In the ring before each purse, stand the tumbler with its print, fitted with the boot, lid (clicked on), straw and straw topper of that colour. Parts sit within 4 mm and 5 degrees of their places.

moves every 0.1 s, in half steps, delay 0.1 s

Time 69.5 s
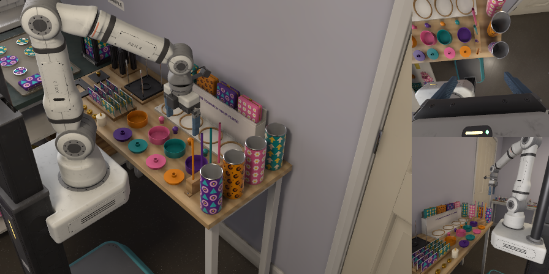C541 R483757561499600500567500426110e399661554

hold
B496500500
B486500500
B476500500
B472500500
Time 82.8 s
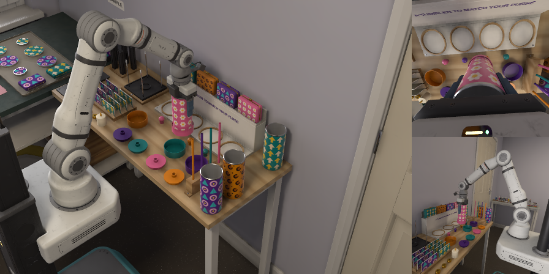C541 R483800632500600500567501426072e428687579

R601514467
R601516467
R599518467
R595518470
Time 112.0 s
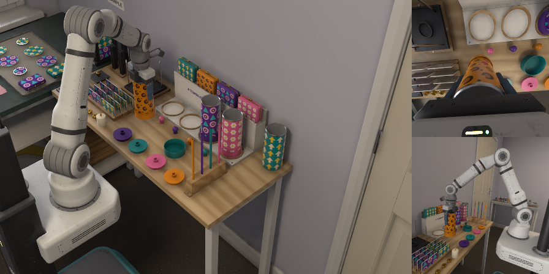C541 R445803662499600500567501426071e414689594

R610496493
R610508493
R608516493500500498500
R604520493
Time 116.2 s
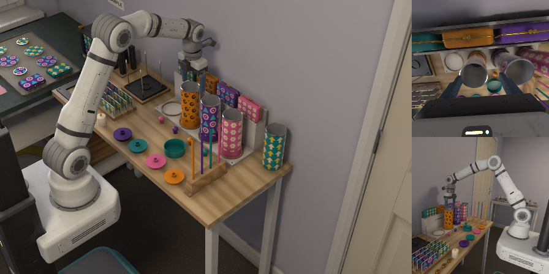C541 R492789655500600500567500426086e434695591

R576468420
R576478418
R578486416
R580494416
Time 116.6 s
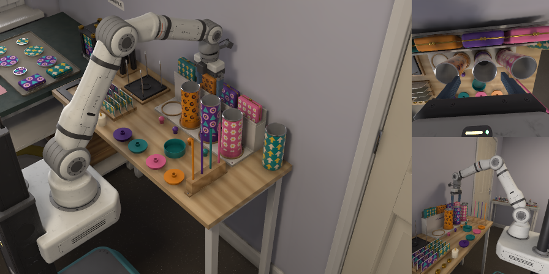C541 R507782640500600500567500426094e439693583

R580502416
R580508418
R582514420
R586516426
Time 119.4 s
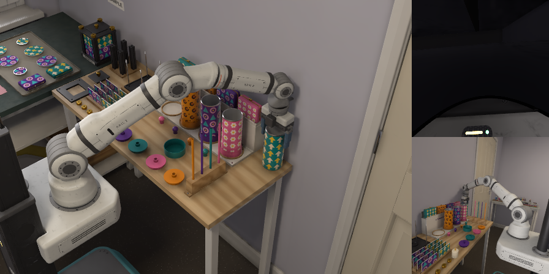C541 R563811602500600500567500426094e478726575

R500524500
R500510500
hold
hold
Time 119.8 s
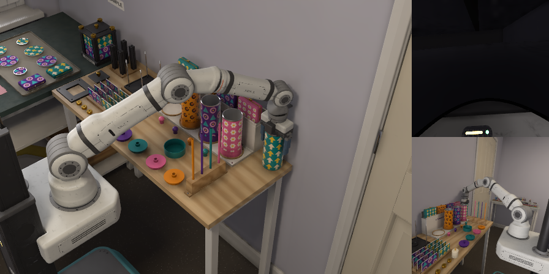C541 R563817602500600500567500426094e479728575

R500498500500500500460
R500500500500500500460
R500500500500500500460
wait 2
R500498500500500500460
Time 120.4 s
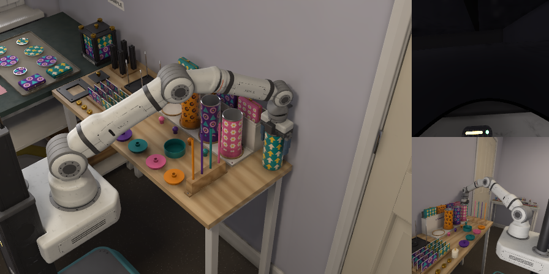C541 R563817602500600500567500426092e479728575

R500498500500500500460
R498500500500500500460
R500500500500500500490
R500500500500500500490
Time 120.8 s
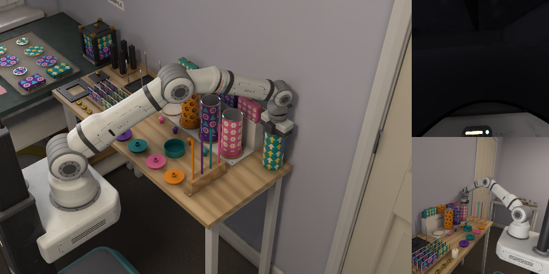C541 R563817602500600500567500426073e479728575

R500498500500500500490
R500488500
R498474500
R488448496
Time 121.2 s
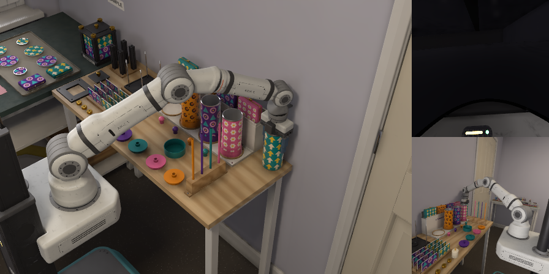C541 R563817602500600500567500426073e479728575

R476426493
R464408489
R454398487
R448394485
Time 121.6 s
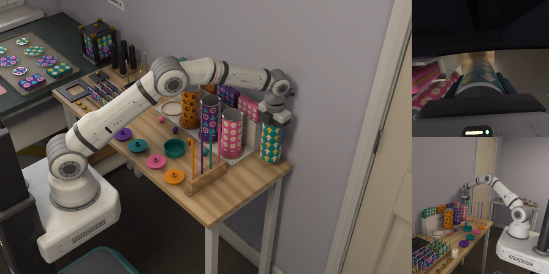C541 R558803601500600500567500426073e473719573

R444392485
R438398488
R430402492
R418414500
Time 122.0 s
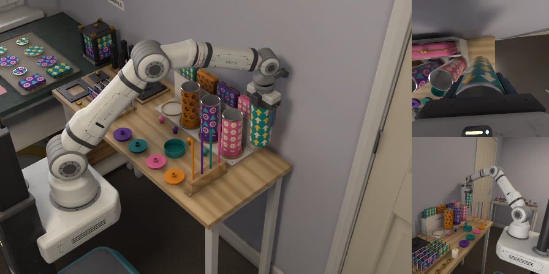C541 R547781598500600500567500426073e460703569

R410426508
R398448519
R391470527
R389498531
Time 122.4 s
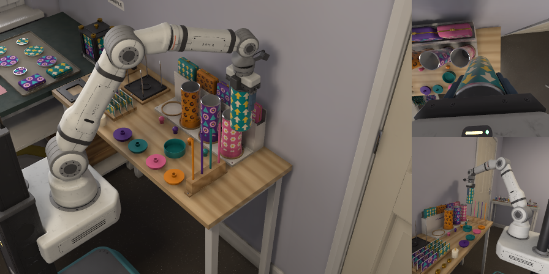C541 R528766600501600500567500426073e443690566

R393520531
R399544529
R407562526
R417578522
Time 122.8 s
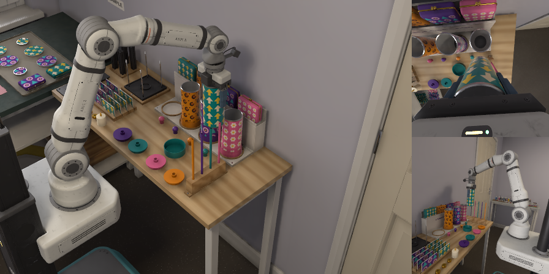C541 R506770606501600500567500426073e427683565

R426588518
R432592514
R436592512
R446584509
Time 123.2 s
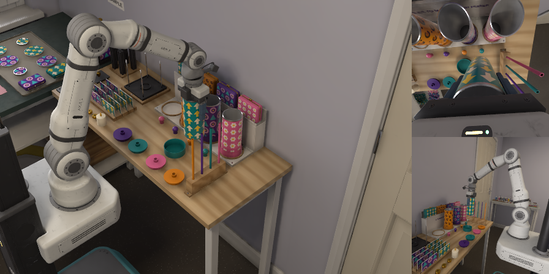C541 R490788610500600500567500426073e423682566

R456572509
R472550505
R482532502
hold
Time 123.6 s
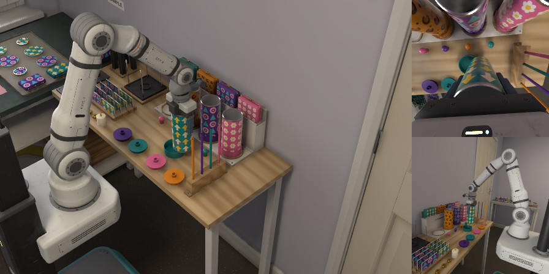C541 R480804612500600500567500426073e425683570

R498502500
hold
hold
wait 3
R492498508
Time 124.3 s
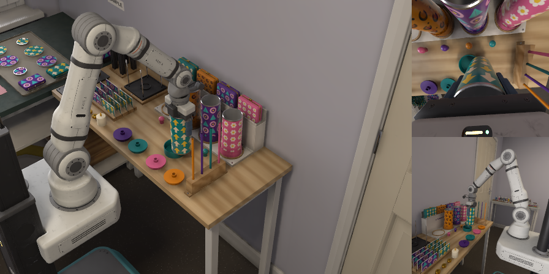C541 R479806612500600500567500426073e425683570

R484500518
R473500531
R467504539
R473514531
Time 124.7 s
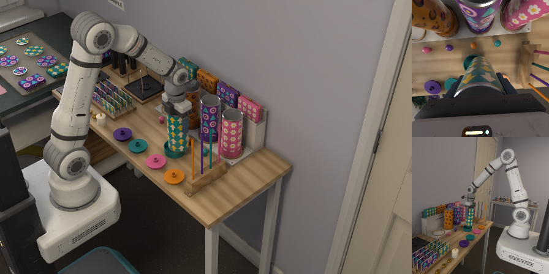C541 R476806617500600500567500426073e424684572

R484526518
R494532506
R498532502
R500530498
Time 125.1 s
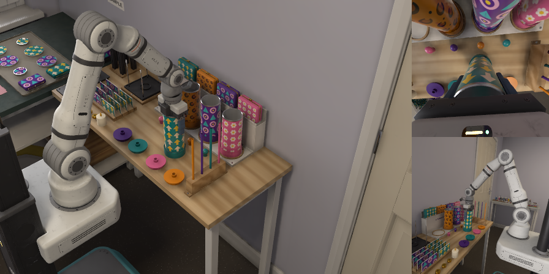C541 R473811620500600500567500426073e425685576

R500536500
R500536500
R500530500
hold
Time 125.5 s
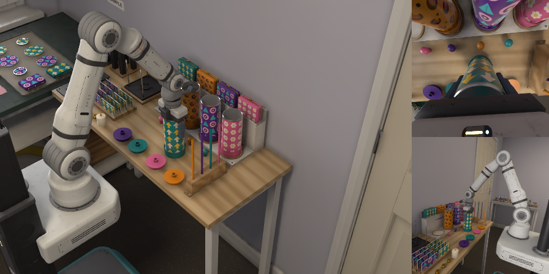C541 R473816620500600500567500426073e428687578

R500516500
hold
hold
R500506500
R498494502
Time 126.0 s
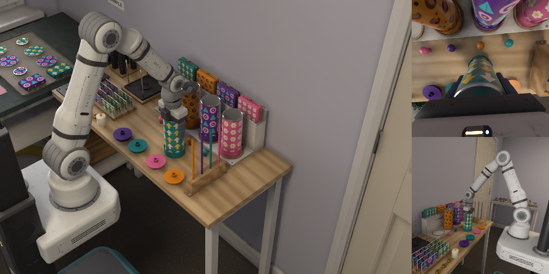C541 R473816620500600500567500426073e429687579

R496476508
R495456520
R487446542
R482448566
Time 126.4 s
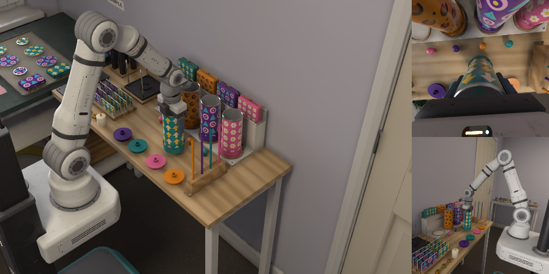C541 R472810623500600500567500426073e426686577

R478452585
R476456595
R477464601
R479474605
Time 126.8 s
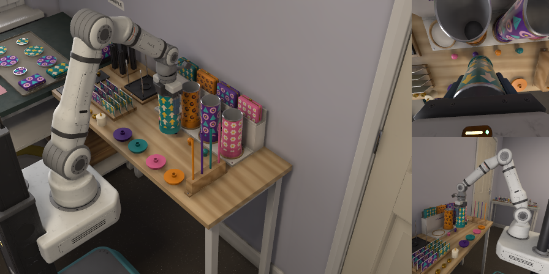C541 R467801641500600499567499426073e422686581

R485488606
R493502608
R503518606
R513528600
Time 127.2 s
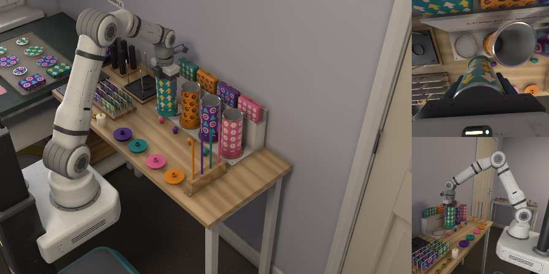C541 R465800663500600499567499426073e423692593

R518534582
R518534564
R513528540
R507520522
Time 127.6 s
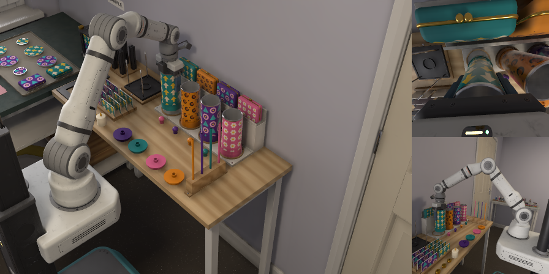C541 R468807680500600499567499426073e428703607

hold
R500502500
hold
hold
hold
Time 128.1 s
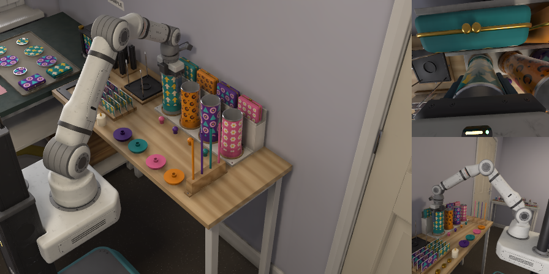C541 R469809681500600500567500426073e429705610

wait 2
R500502500
R500508500
R500514498
R500516498
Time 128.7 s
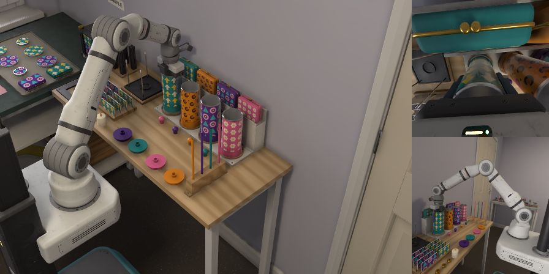C541 R469810681500600500567500426073e430706610

R500514498
R500510500
R498504500
R498502500
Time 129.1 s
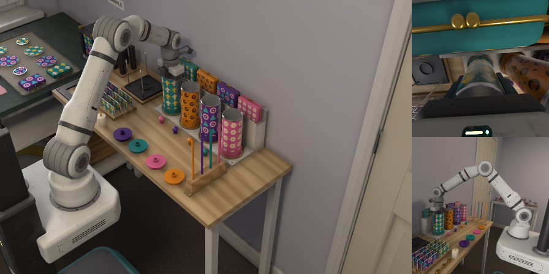C541 R469813681500600500567500426073e430707611

hold
R500502500
R500504500500500500513
hold
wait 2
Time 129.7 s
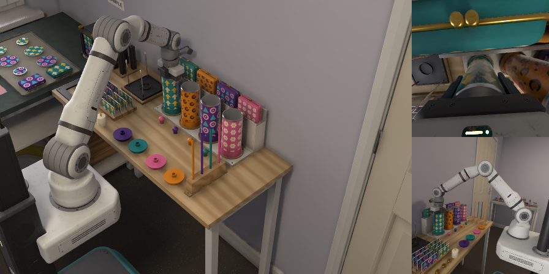C541 R469814681500600500567500426084e430707611

R500496500
R500488500
R500476500
R500456498
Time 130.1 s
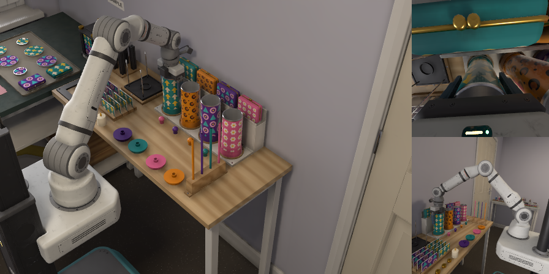C541 R469812681500600500567500426086e430707611

R500436498
R500422500
R498420498
R496434486
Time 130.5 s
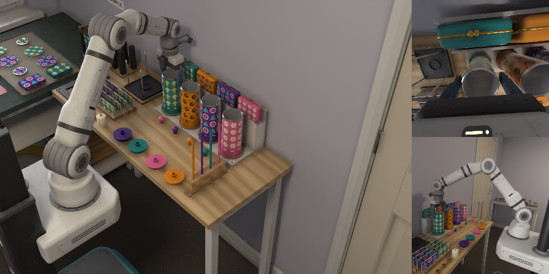C541 R469799681500600500567500426086e428703607

R493452470500500500460
R491468444500500500460
R486478422500500500460
R482488404500500500460
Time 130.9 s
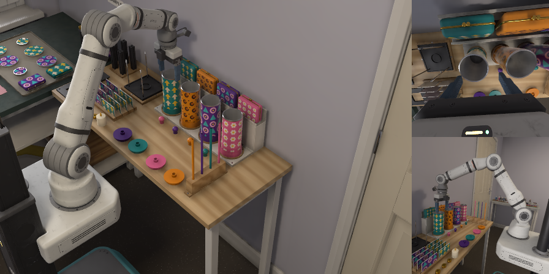C541 R467790673500600500567500426080e425696600

R479500395500500500461
R481518394
R483534396
R485548402498500502500
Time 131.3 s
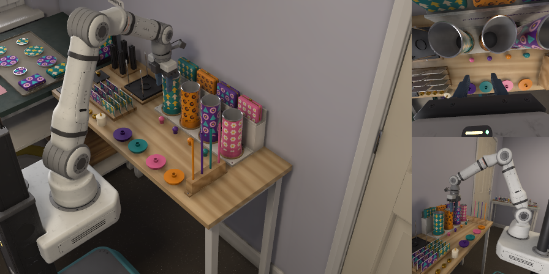C541 R463791651501600501567500426044e419686585

R488558406
R488564408
R488566410
R488564412
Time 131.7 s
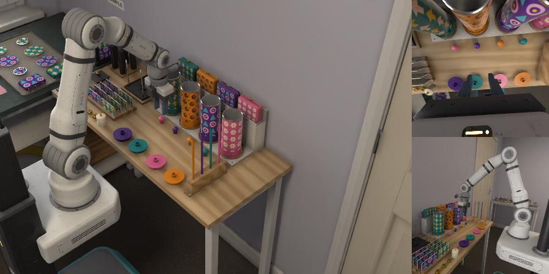C541 R460803632500600500567501426036e418683577

R488566412
R488568414
R488568418
R490562430
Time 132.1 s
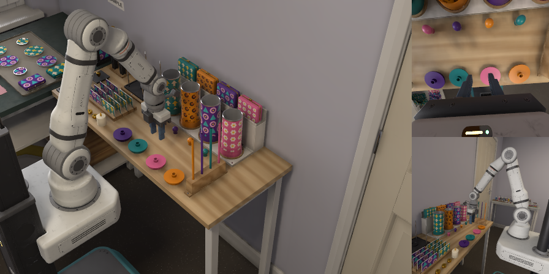C541 R457818614500600500567501426036e420683574

R493552444
R495538464
R497524480
R500512492
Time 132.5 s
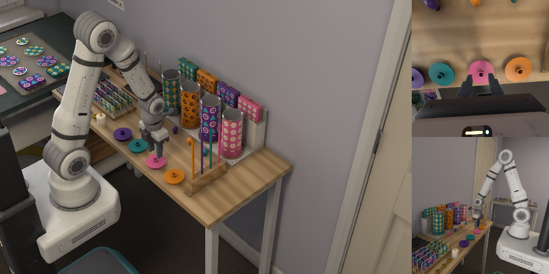C541 R456827603500600500567501426036e426685575

R500504496
hold
hold
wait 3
R500506502
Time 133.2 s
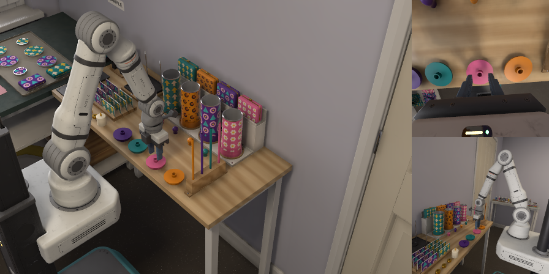C541 R456828603500600500567500426036e427685576

R498512502
R498524502
R498530500
R500526500
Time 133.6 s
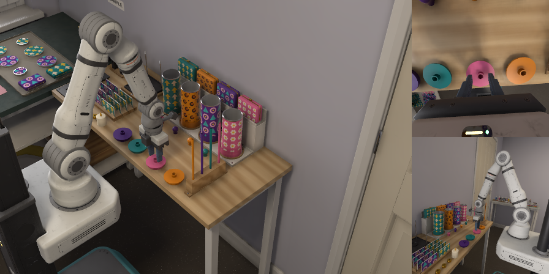C541 R456832603500600500567500426036e429687578

R500518500
R500508500
hold
hold
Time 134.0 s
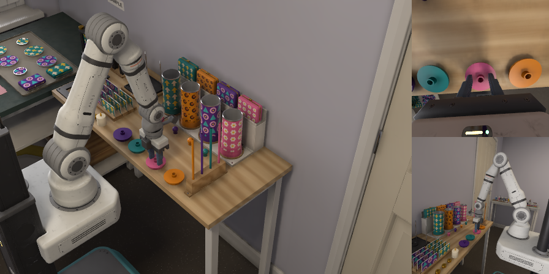C541 R456835603500600500567500426036e432689581

R500500500500500500464
hold
hold
hold
hold
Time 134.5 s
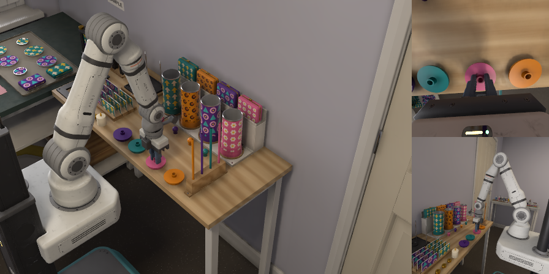C541 R456835603500600500567500426018e432689581

hold
R500494500
R500484500
R506468502
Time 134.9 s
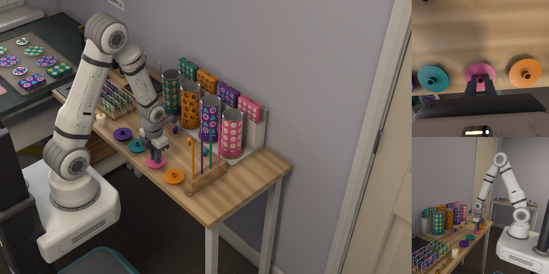C541 R456835603500600500567500426017e432689581

R518450506
R534432509
R552420515
R565416520
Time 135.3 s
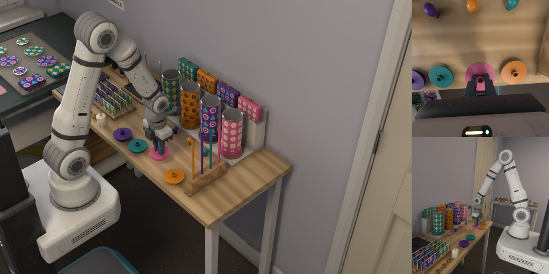C541 R461823604500600500567500426017e426685575

R571416522
R571416522
R573418522
R575420522
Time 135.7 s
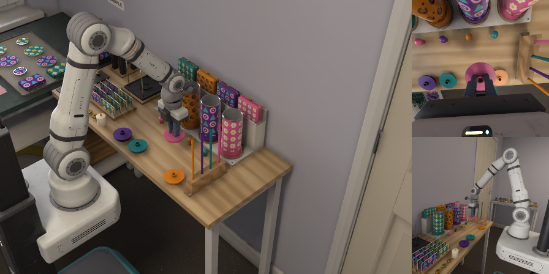C541 R475805609499600500567501426017e423682569

R577422522
R581428526
R587440530500500498500
R593456536
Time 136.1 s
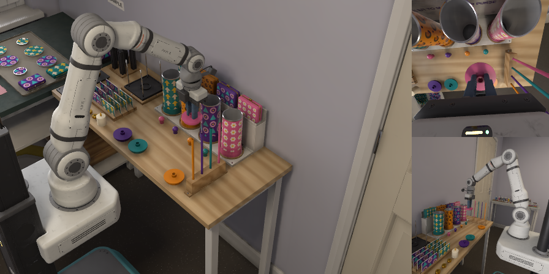C541 R492790614499600500567501426017e425683568

R595470540
R591484540
R579494536
R559500528
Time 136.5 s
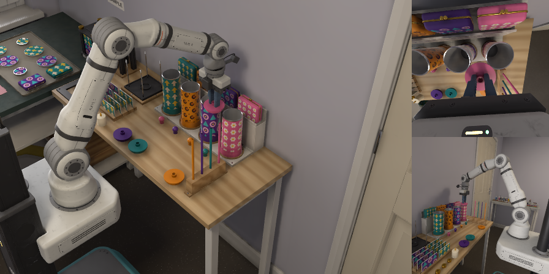C541 R511784622500600500567500426017e437689575

R537506519
R518506510
R506504502
R502500500
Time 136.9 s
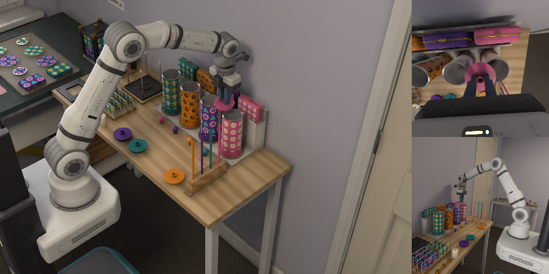C541 R518785626500600500567500426017e444694579

hold
hold
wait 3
R504500494
R512500484
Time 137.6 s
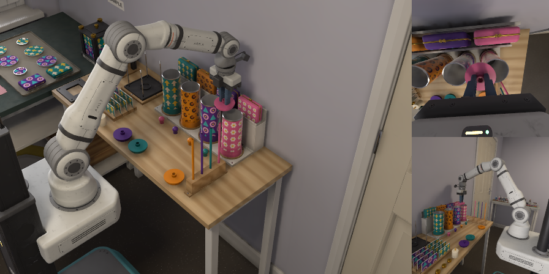C541 R518785626500600500567500426017e444695579

R523500471
R531502463
R529510467
R519518477
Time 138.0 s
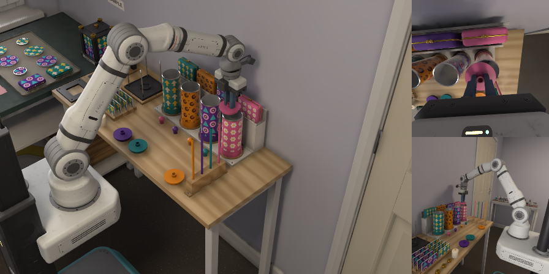C541 R523786620500600500567500426017e446695577

R510522490
R502522496
R500520498
R498518500
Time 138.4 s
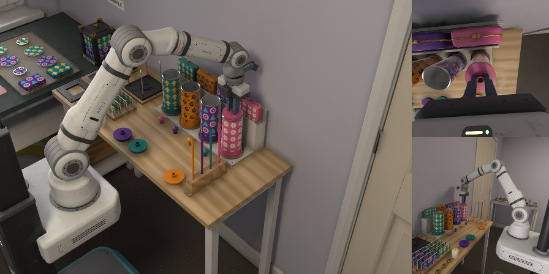C541 R525790618500600500567500426017e449697576

hold
R500506500
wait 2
R500516500
R500524500
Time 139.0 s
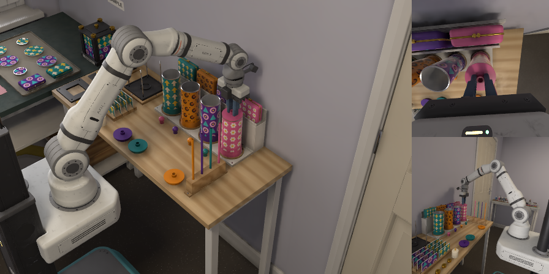C541 R525791618500600500567500426017e449697577

R500534500
R500540500
R500542500
hold
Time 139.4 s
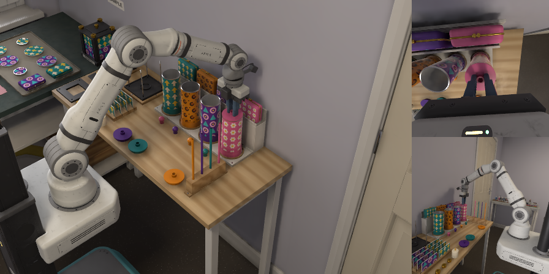C541 R525792618501600501567500426017e450697577

hold
R500534500
R500526500
R500514500
R500502500
R500494500
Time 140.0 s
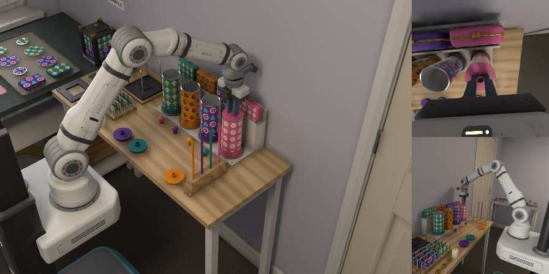C541 R525792618500600501567500426017e450697577

R500490500
hold
R500492500
hold
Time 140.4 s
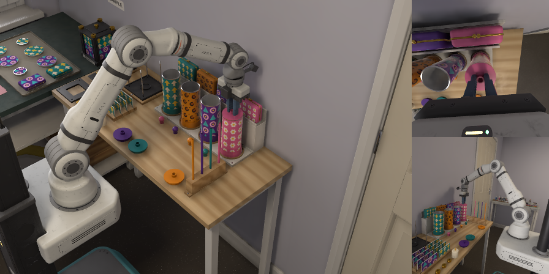C541 R525791618500600500567500426017e449697577

hold
hold
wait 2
R498502500
R498504500
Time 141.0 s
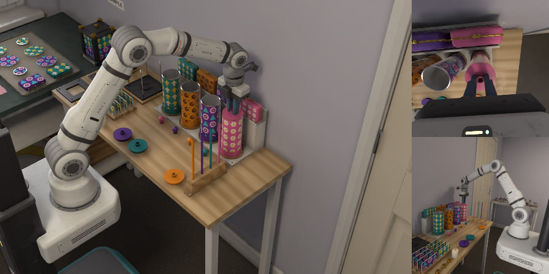C541 R525790618500600500567500426017e449697576

R500506500
R500504500
R500504500
R500504500500500500513
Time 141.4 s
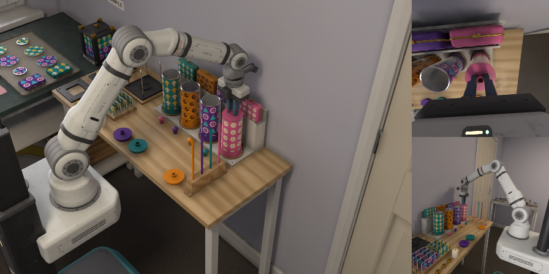C541 R525792618500600500567500426017e449697577

hold
hold
hold
hold
